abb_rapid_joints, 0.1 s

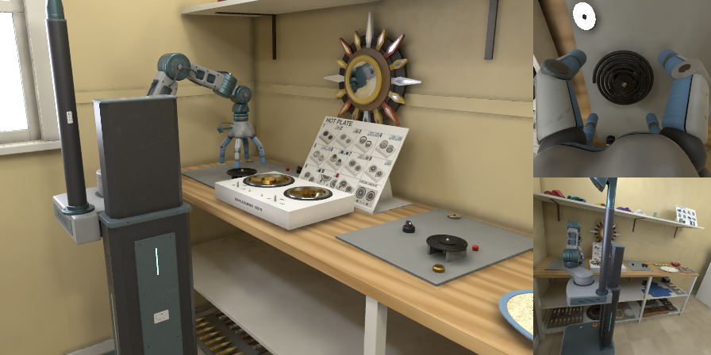R joints 51 41 22 98 1 60 -48, 143 -528 94, -1 0 -100, 71 -71 -1, 149, tips 0 -84 157, 84 0 157, 0 84 157, -85 0 158. Torso joints 588. Base. Camera -1460 469 505, 79 -55 -25, -57 -82 -2
MoveAbsJ [51.5,41.1,22.3,97.9,0.9,59.9,-48.3], vmax, fine, tool0;
g_MoveTo 149.3;
Set_thumb [0.0,-84.2,157.4];
Set_index [84.2,0.0,157.2];
Set_middle [0.0,84.1,157.4];
Set_ring [-84.6,0.0,157.5];
Set_torso [587.5];
Set_base [0.0,0.0,0.0];

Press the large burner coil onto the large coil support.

MoveAbsJ [51.4,41.0,22.5,97.8,0.4,59.6,-47.9], vmax, fine, tool0;
g_MoveTo 149.7;
Set_thumb [0.0,-84.4,157.4];
Set_index [84.6,0.0,157.1];
Set_middle [0.0,84.5,157.3];
Set_ring [-84.2,0.0,157.5];
Set_base [0.1,0.0,0.0];
